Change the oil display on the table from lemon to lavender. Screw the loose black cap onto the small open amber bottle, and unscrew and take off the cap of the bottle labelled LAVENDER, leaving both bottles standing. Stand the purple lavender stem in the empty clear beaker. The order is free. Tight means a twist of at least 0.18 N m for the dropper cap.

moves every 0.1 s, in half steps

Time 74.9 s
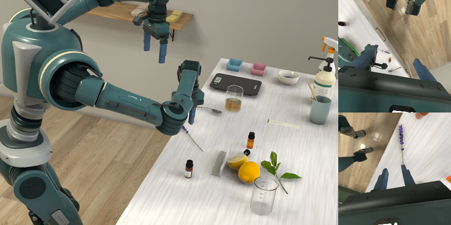C528 R533735673500600499592500540036e514691599 L498675685500600500454500589110e448637738

R530516551502518499500
R517512528
R509508512
hold
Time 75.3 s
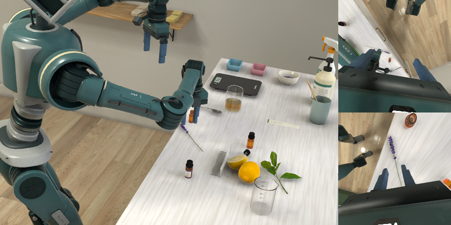C528 R536737678500600499594500535036e513691608 L498675685500600500454500589110e448637738

hold
R500500500
hold
R501504502
R503522501
R504542499
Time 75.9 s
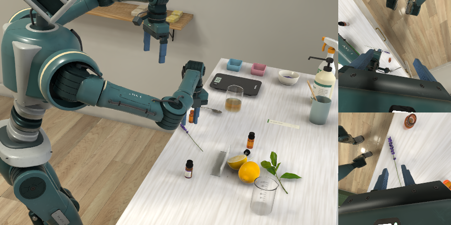C528 R536739679500600500594500535036e513692608 L498675685500600500454500589110e448637738

R504554499
R503554501
R503540501
R500524500
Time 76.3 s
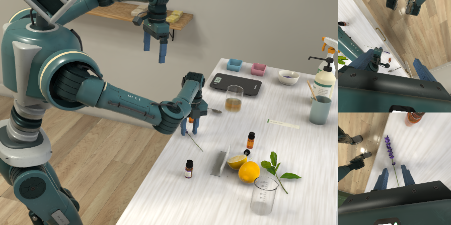C528 R537750679500600499594500535036e512696608 L498675685500600500454500589110e448637738

R500510500
hold
hold
R500502500500500500464
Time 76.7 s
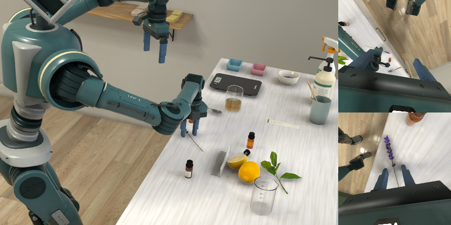C528 R537751679500600500594500535036e511696608 L498675685500600500454500589110e448637738

hold
hold
hold
hold
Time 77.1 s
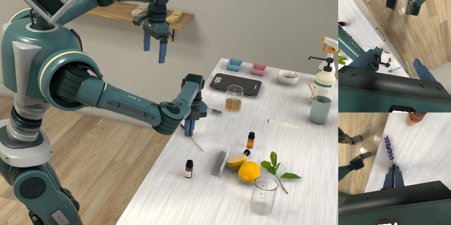C528 R537751679500600500594500535002e511696609 L498675685500600500454500589110e448637738

hold
R503498497
R505484492
R510462486502500499500
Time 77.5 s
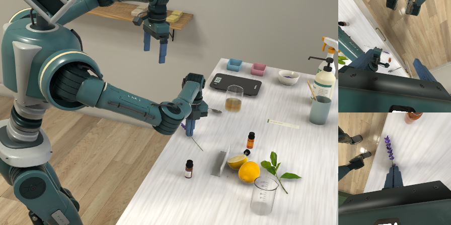C528 R538749677500600500594500535001e512696608 L498675685500600500454500589110e448637738

R513432478504502499500
R518410470506504500500
R521396466514508497500
R525392465521512494500
